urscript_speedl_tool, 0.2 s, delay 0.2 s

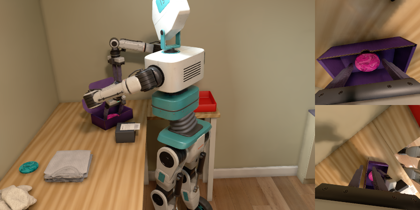R -297 634 1859, 0 100 0, 72 0 -70, 34. L -333 838 1713, -27 92 28, -70 1 -71, 112. Base. Camera 873, -1 41 91, 100 4 0

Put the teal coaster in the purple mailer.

speedl(in_tool([0.000, 0.000, 0.000, 0.00, 0.00, 0.00]), a=5) # right
rq_move(186) # right
speedl(in_tool([-0.060, 0.030, -0.155, -0.04, 0.01, -0.05]), a=5) # left
rq_move(1) # left
set_base([0.000, 0.000, 0.00])
